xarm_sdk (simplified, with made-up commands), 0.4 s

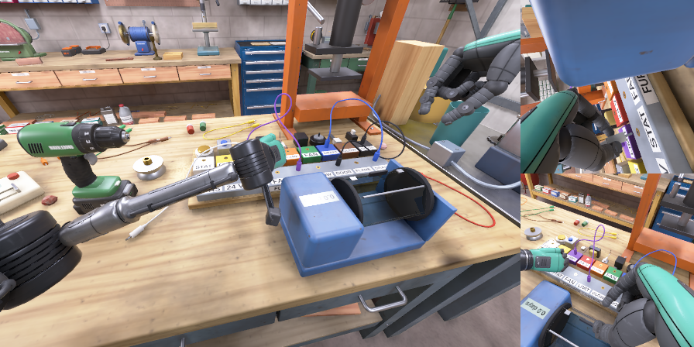R 433 -304 283, -14 46 -88, 96 29 0, 11, tips 15 28 124, 15 65 126, 6 44 74, -10 41 66, -22 39 60. L 572 -28 89, 69 40 -60, -49 87 1, 1, tips 18 -35 125, 16 -58 125, 7 -44 66, -10 -41 59, -21 -40 54. Base. Head -4 33. Camera 143 -6 408, 77 -5 -64, -6 -100 1
right.set_servo_cartesian([432.6, -303.5, 282.6, 180.0, -28.9, 106.8])
right.set_gripper_position(98)
right.move_thumb(15.0, 28.3, 124.3)
right.move_index(14.9, 64.9, 125.6)
right.move_middle(6.3, 43.7, 74.5)
right.move_ring(-10.3, 40.7, 65.7)
right.move_little(-21.6, 38.8, 59.7)
left.set_servo_cartesian([572.1, -28.1, 89.3, 179.2, 53.0, -151.1])
left.set_gripper_position(11)
left.move_thumb(18.3, -34.6, 124.9)
left.move_index(16.0, -57.8, 125.5)
left.move_middle(6.9, -43.8, 66.3)
left.move_ring(-10.0, -41.4, 59.3)
left.move_little(-21.2, -40.1, 53.8)
base.move(0.0, 0.0, 0.0)
head.move(-3.7, 32.6)

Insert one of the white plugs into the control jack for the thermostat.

right.set_servo_cartesian([432.6, -303.2, 282.7, 180.0, -28.9, 106.8])
right.set_gripper_position(101)
right.move_thumb(14.9, 28.0, 124.3)
right.move_index(14.5, 65.4, 125.2)
right.move_middle(6.2, 43.6, 74.9)
right.move_ring(-10.4, 40.7, 65.1)
right.move_little(-20.9, 38.9, 59.2)
left.set_servo_cartesian([572.9, -28.0, 83.9, 177.1, 53.7, -152.9])
left.set_gripper_position(0)
left.move_thumb(17.6, -40.4, 123.4)
left.move_index(16.8, -52.5, 124.4)
left.move_middle(6.9, -43.8, 66.4)
left.move_ring(-10.1, -41.3, 59.2)
left.move_little(-20.7, -40.2, 53.9)
base.move(0.0, -0.1, 0.0)
